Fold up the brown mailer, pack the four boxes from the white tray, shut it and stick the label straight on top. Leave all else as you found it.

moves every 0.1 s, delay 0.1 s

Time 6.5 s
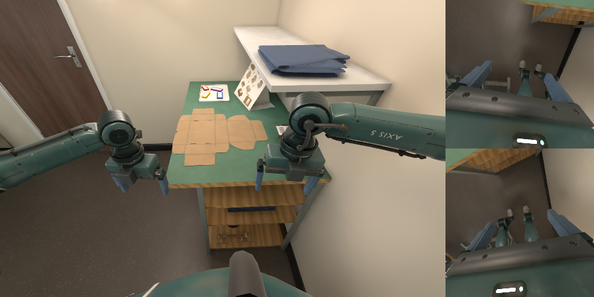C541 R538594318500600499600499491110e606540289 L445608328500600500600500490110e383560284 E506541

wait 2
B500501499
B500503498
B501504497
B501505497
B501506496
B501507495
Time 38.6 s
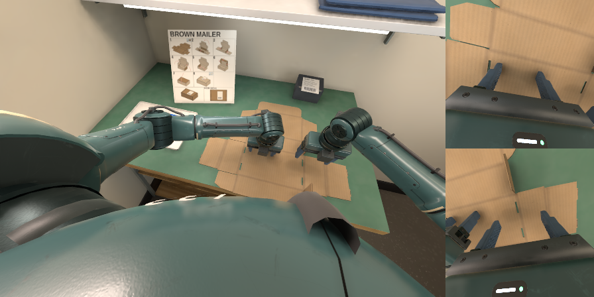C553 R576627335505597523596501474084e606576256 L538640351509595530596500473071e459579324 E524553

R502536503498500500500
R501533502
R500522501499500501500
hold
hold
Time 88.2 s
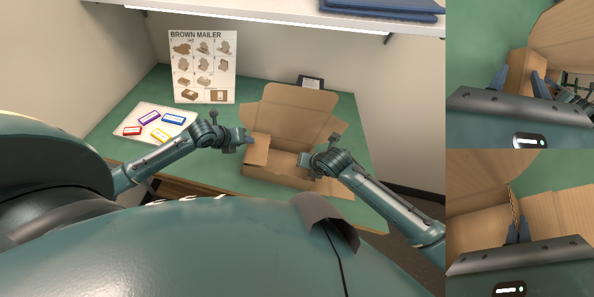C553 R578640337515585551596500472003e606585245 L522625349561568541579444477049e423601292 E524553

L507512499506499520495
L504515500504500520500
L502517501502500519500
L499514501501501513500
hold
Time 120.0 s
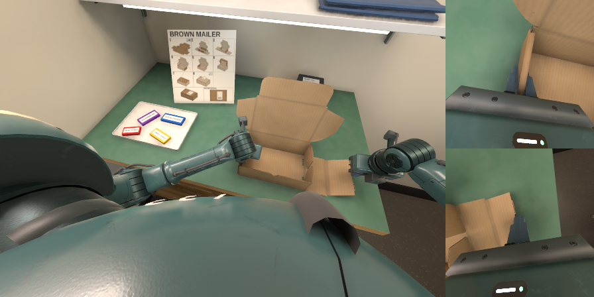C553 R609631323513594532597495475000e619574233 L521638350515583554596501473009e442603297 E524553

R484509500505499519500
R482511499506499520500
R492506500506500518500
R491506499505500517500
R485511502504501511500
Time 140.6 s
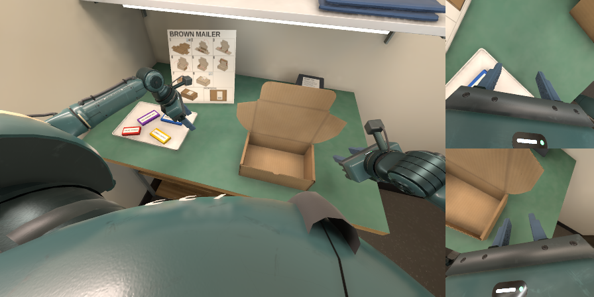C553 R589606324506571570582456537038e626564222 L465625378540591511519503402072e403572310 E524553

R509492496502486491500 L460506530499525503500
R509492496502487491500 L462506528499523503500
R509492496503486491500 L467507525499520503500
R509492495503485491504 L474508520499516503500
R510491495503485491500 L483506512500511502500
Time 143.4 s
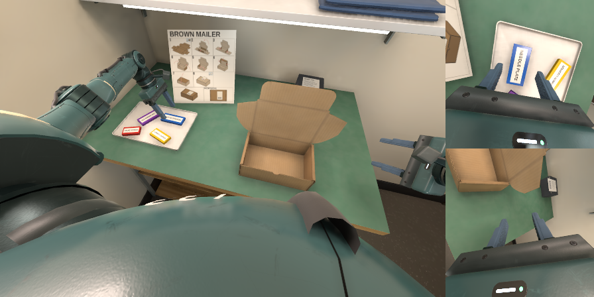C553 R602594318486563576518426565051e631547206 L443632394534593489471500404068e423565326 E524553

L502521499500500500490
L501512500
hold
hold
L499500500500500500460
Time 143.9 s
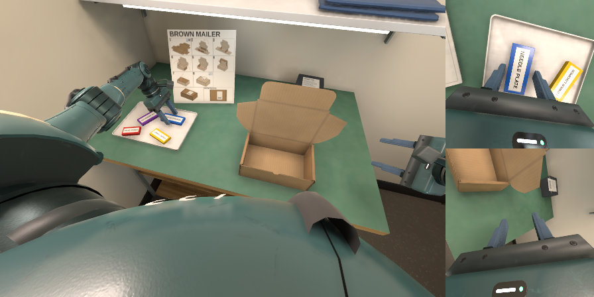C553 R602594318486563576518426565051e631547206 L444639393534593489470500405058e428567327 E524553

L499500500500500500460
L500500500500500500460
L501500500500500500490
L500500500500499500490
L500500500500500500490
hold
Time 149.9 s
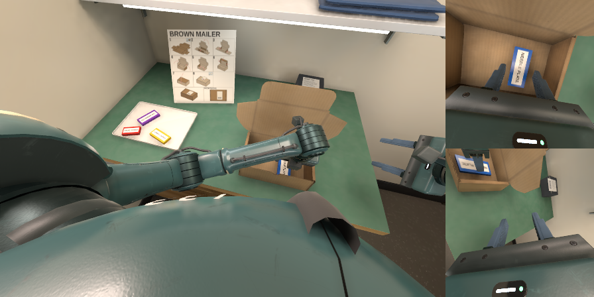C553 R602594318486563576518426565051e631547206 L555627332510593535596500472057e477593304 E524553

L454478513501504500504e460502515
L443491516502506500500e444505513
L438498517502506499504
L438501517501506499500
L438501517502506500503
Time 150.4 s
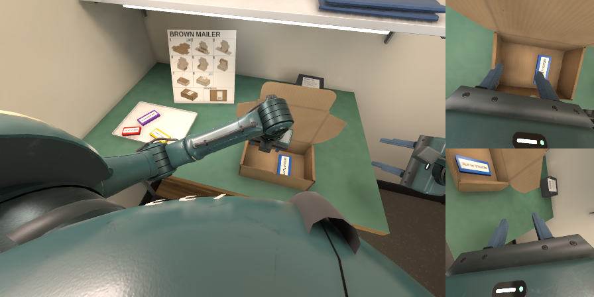C553 R602594318486563576518426565051e631547206 L528615340515592536593499464069e448594310 E524553

L439501518502506500500
L440501519502506499500
L441503522502506499500
L442505525502506499500e438475488
L444507527501506499500e443470487
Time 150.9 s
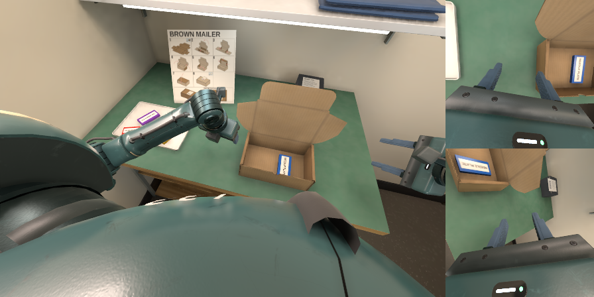C553 R602594318486563576518426565051e631547206 L499616349520590538589499454072e420590307 E524553

L444507528502505499500e448467485
L444507528502505499500
L444507529502506499500
L445507529502506499500
L444507529502506499500
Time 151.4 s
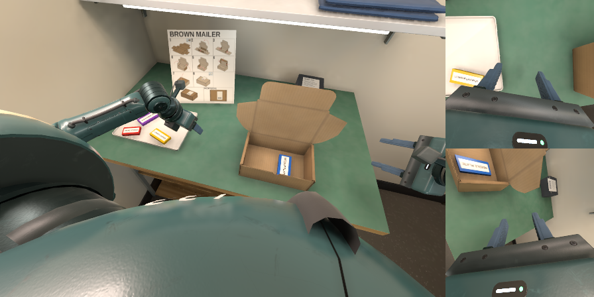C553 R602594318486563576518426565051e631547206 L469620364526589538583499445072e394572299 E524553

L445507528502506499500
L444507529502506499500
L445507528502506499500
L444507528502506499500
L445507528502506498500
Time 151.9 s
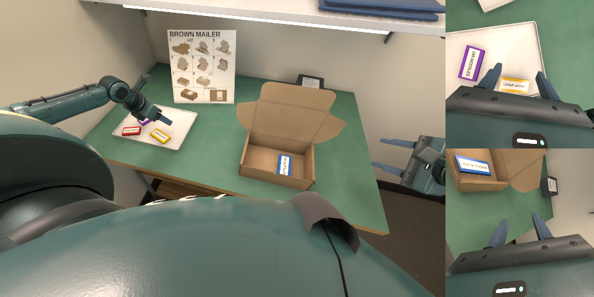C553 R602594318486563576518426565051e631547206 L439624379532587538577499436072e385558295 E524553

L446507528502506498500
L456507523502505499500
L468508516502504500500
L483506509
hold
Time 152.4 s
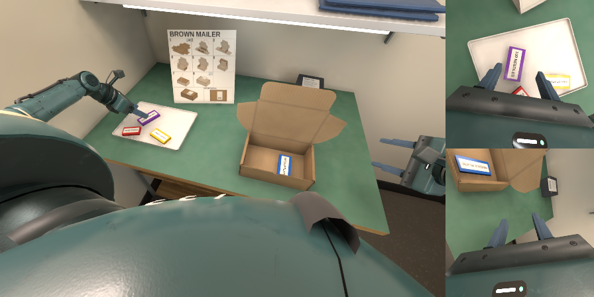C553 R602594318486563576518426565051e631547206 L414628392538585537571499429072e389564298 E524553

hold
hold
L505512506500498500497
L510523511500497500500
L510526509
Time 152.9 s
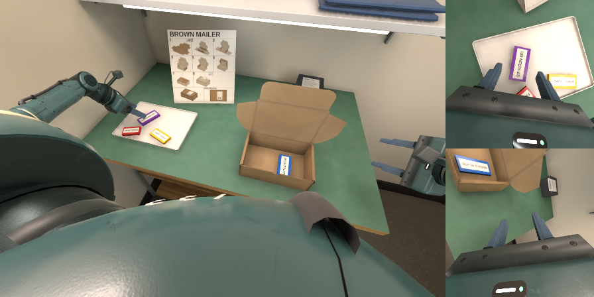C553 R602594318486563576518426565051e631547206 L413630393537585538571500430072e391567300 E524553

L504521505500499500489
L501513501
hold
hold
L500500500500500501460
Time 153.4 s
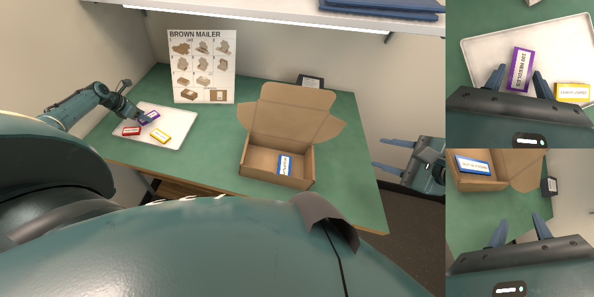C553 R602594318486563576518426565051e631547206 L415639396537585538572500431058e397572303 E524553

L500500500500500501460
L500500500500500500460
L500500500500500500490
L500500500500500500490
L500500500500500500490
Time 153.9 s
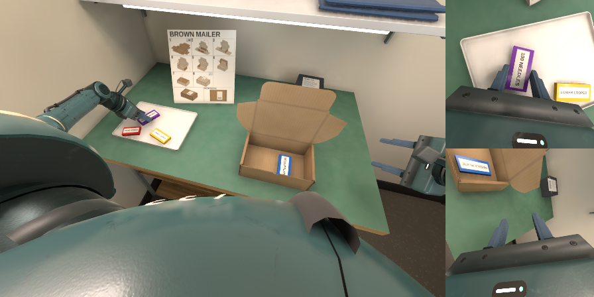C553 R602594318486563576518426565051e631547206 L415639396536585538572500431044e397572303 E524553

hold
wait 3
L500494500
L501486499
L504471497
L510460494500499500500
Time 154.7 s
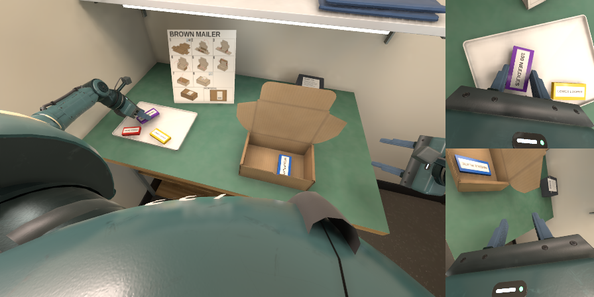C553 R602594318486563576518426565051e631547206 L416635395536585538572500431044e395571302 E524553

L527467484499497501500
L545483474498495501500
L555493469497494501500
L555494469497493501500
L555494468497493501500
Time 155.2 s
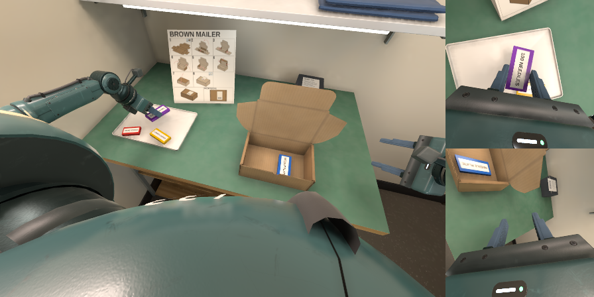C553 R602594318486563576518426565051e631547206 L435623385531587539578500437044e387561297 E524553

L555494468498493501500
L555494469498493501500
L554494470498494500500
L555493469497494500500
L555493469497493501500
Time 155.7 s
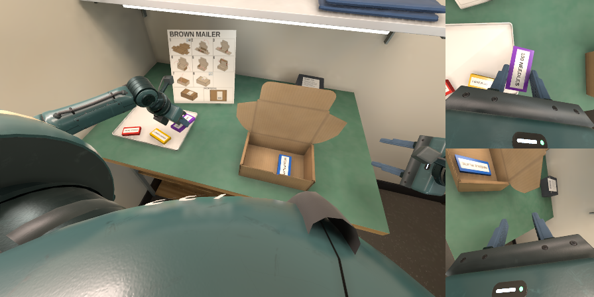C553 R602594318486563576518426565051e631547206 L465620368525589539585499447044e391568299 E524553

L555494469498493501500
L555494469498494501500
L555494470498494501500
L556494471497494501500
L557496474497494501500
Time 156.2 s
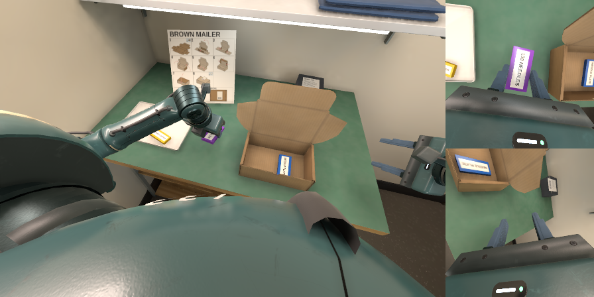C553 R602594318486563576518426565051e631547206 L494616352519591538591499458044e413585307 E524553

L559498477497493502500
L561500480498493502500
L560501483498494501500
L556508484498495500500
L549516486498495500500
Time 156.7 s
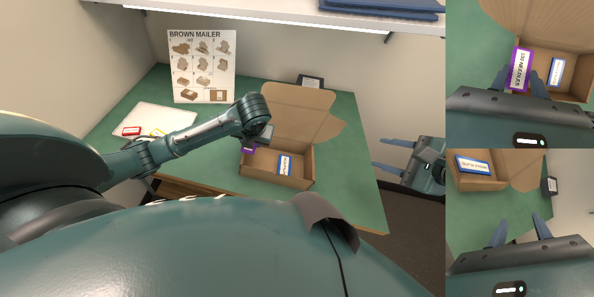C553 R602594318486563576518426565051e631547206 L529616340511593535595500470044e454594311 E524553

L532529491499497500500
L515539497e506506491
L503542500e495508492
L499538500e494508492
L499530500e495506493
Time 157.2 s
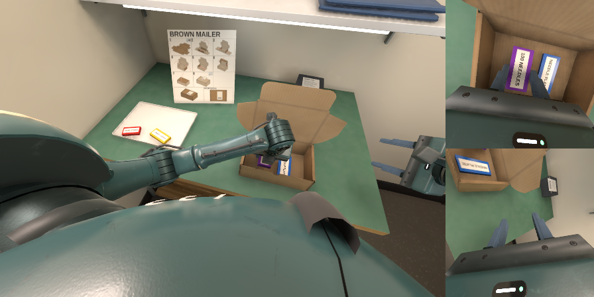C553 R602594318486563576518426565051e631547206 L538633337509593535596501472044e461596307 E524553

L499520500e497503496
L498511500
L498505501499499501500
hold
hold
L500500500500500500500
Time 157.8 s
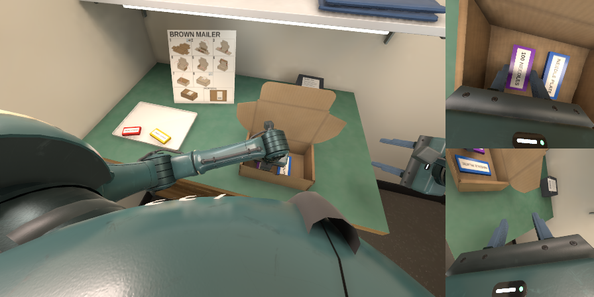C553 R602594318486563576518426565051e631547206 L538639338510593535596500472044e459598305 E524553

hold
hold
hold
L500500501500500500513
hold
hold
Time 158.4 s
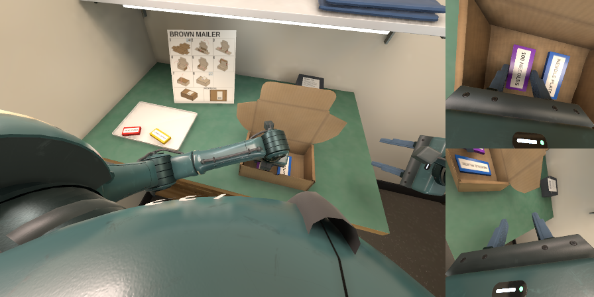C553 R602594318486563576518426565051e631547206 L538639337510593535596500472051e459598305 E524553

L500500500
L500499500
L499485500499499501500
L498467500499499501504
L496454501500500500500
L490452502500501500519
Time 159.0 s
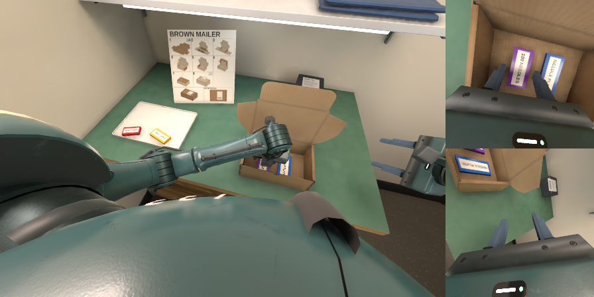C553 R602594318486563576518426565051e631547206 L537630337509593534596500473057e460596308 E524553

L476462506500502500500
L462477510500504500534
L454491512500504501500e455496507
L452497512500504501532
L450501513500505500500
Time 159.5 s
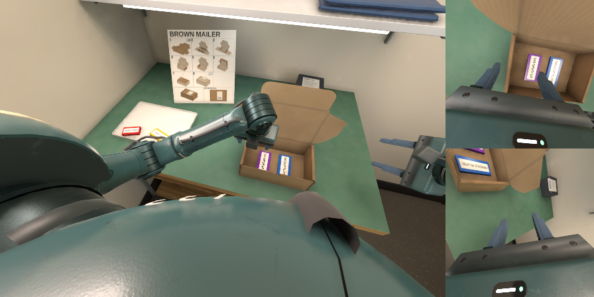C553 R602594318486563576518426565051e631547206 L523616341511593534595500468083e449593312 E524553

L447502514500505500518
L443504515500505500500
L441506516500505500500
L439509516500506501500
L439510516500506501500
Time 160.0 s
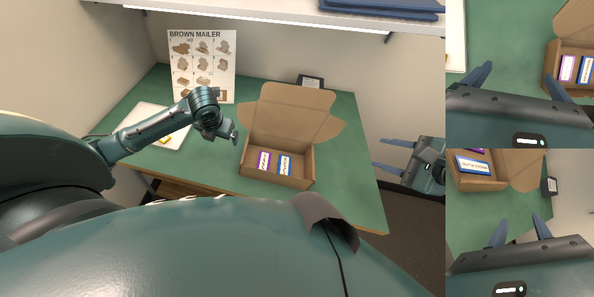C553 R602594318486563576518426565051e631547206 L491618350515593533591500459110e411585305 E524553

L440510517500505500500
L440510517500505500500
L440511517499506500500
L440510516500506500500e464450486
L440510516500505500500e471446490
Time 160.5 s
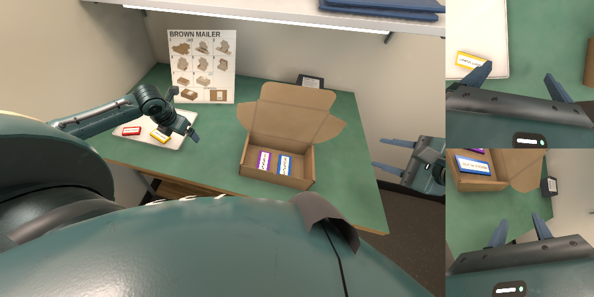C553 R602594318486563576518426565051e631547206 L461623358518593531587500450110e391569297 E524553

L440510517500505500500
L451510515500504500500
L464509511500503500500
L481506505500502500500
L492502502
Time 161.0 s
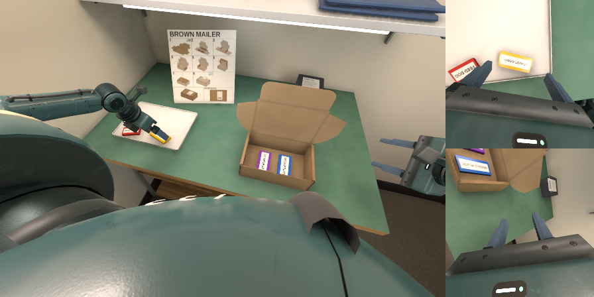C553 R602594318486563576518426565051e631547206 L434628365520593529582500443110e381547294 E524553

hold
hold
L503513506500501500500
L507524511500502500500
L507527510
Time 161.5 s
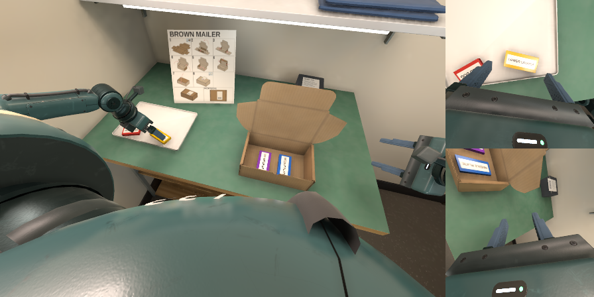C553 R602594318486563576518426565051e631547206 L432630367521593529581500442110e381550294 E524553

L503521505500501500488
L501513501
hold
hold
L500500499501500500460
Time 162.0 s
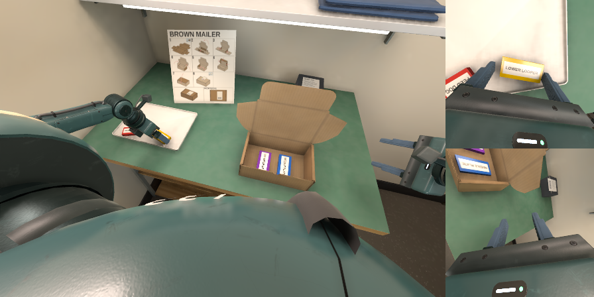C553 R602594318486563576518426565051e631547206 L434640369521593528580500440098e385562294 E524553

L500500499501500500460
L500500500500500500460
L500499501500500500490
L500500500500500500490
L500500500500500500490
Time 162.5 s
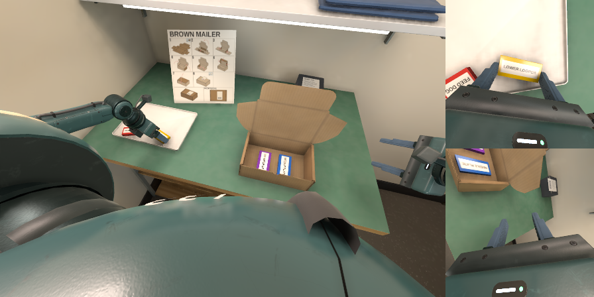C553 R602594318486563576518426565051e631547206 L434640369521593529580500440084e385562293 E524553

hold
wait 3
L500494500
L501486499
L504471498
L512460496
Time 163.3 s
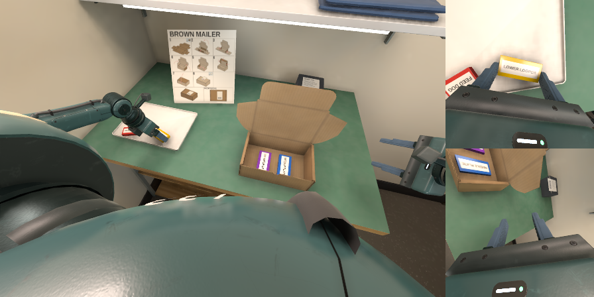C553 R602594318486563576518426565051e631547206 L434636369521593529580500440084e384558294 E524553

L530466490500499501500
L548481483
L558490480500498500500
L560491480
L560491480500499500500
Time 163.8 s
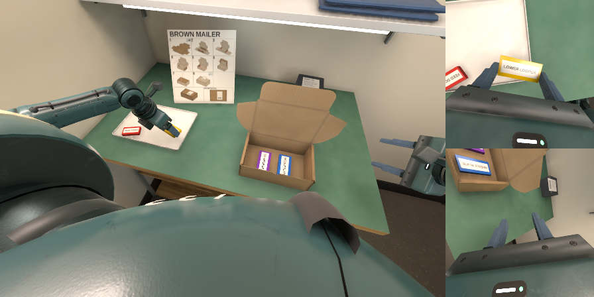C553 R602594318486563576518426565051e631547206 L452623363520593530581501442084e387562296 E524553

L560491480500499500500
L561491480500498499500
L560491480
L560491480499499500500
L560492480500499500500
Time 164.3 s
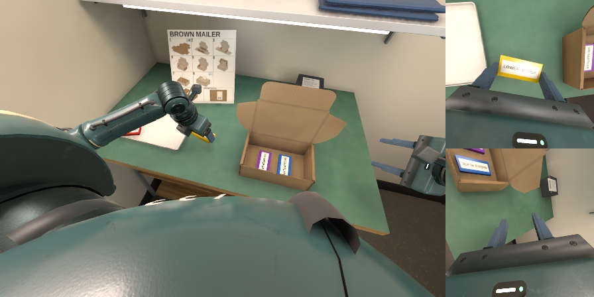C553 R602594318486563576518426565051e631547206 L488618351520593530583500444084e413584307 E524553

L561494481500499500500
L560497481500499500500
L561499481500498500500
L561500481
L561500481500499499500
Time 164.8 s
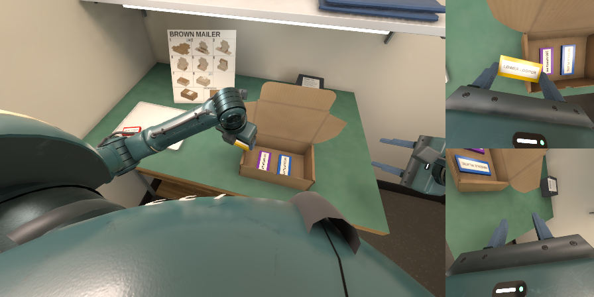C553 R602594318486563576518426565051e631547206 L517615342518593530584501446084e438591312 E524553

L561500481500499499500
L560503482500499499500
L555508483500499499500
L540522488
L522534494e513504491
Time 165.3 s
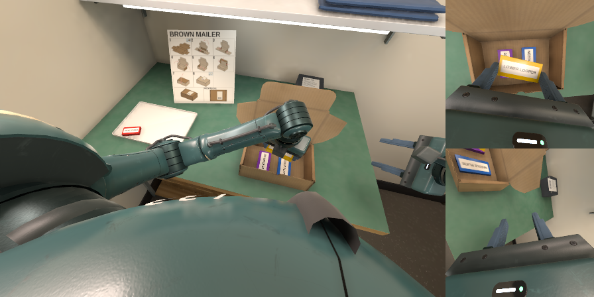C553 R602594318486563576518426565051e631547206 L549617332518593531586501448084e469591310 E524553

L508541498e500507492
L501537500
L498529500
L499520500500500500500
L499511501
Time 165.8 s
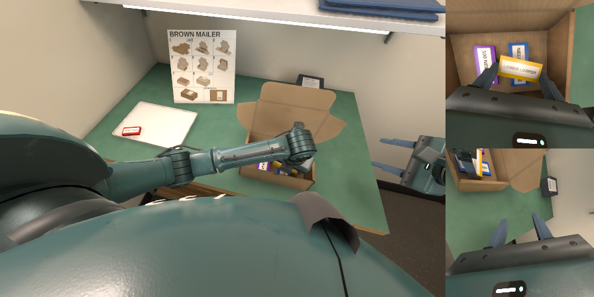C553 R602594318486563576518426565051e631547206 L555635330519593531586500448084e471595305 E524553

hold
hold
L499502500499499501513
hold
hold
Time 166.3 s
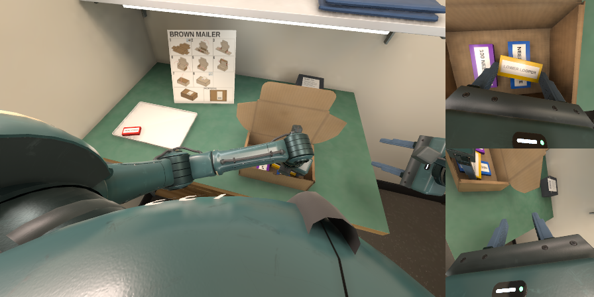C553 R602594318486563576518426565051e631547206 L555637330518593531586500449086e471595305 E524553

hold
L500487500
L500467500
L494454502
L482452505500498500500
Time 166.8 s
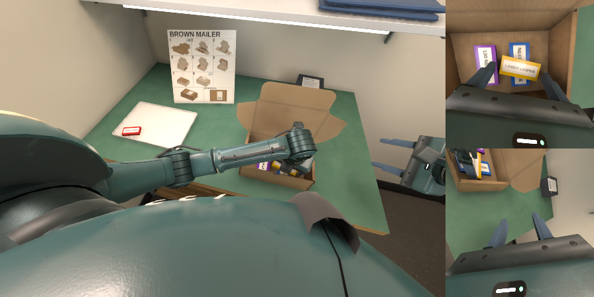C553 R602594318486563576518426565051e631547206 L555631331518594531586500449097e471594306 E524553

L465464511500496500500
L449482516500494500500e460501512
L438495519500493501500
L434499520500492501500
L434500520500492500500
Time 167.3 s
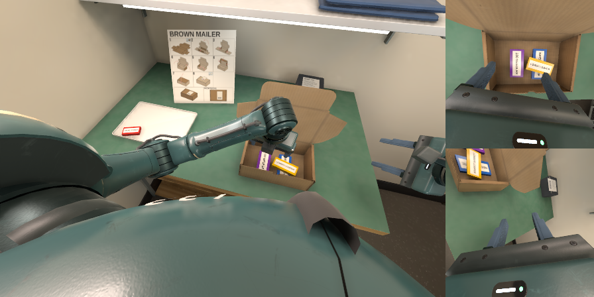C553 R602594318486563576518426565051e631547206 L531615338515593532590500457097e451593312 E524553

L434501520500492500500
L434502520500492501500
L435503519500492501500
L435505518500492501500e442485487
L435507518500492500500
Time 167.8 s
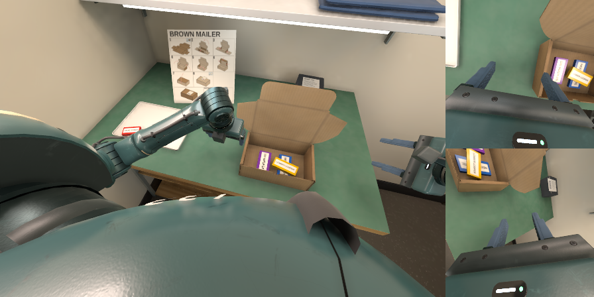C553 R602594318486563576518426565051e631547206 L496616348511593534596500470097e420590307 E524553

L435508518500492500500
L436508517500492500500
L436508517500492501500
L436508518500493501500
L435508518500493500500
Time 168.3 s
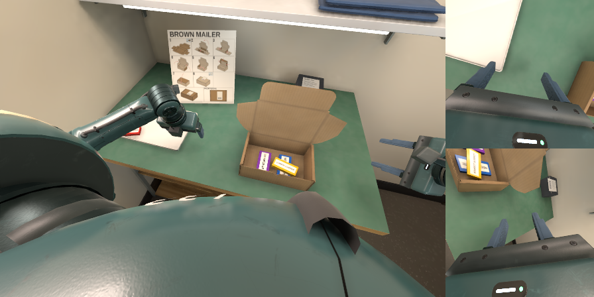C553 R602594318486563576518426565051e631547206 L462621357505593535599500485097e394576296 E524553

L436507517500492500500
L436507517500492500500
L436508518500492500500
L436508518501492500500
L436508518500492500500
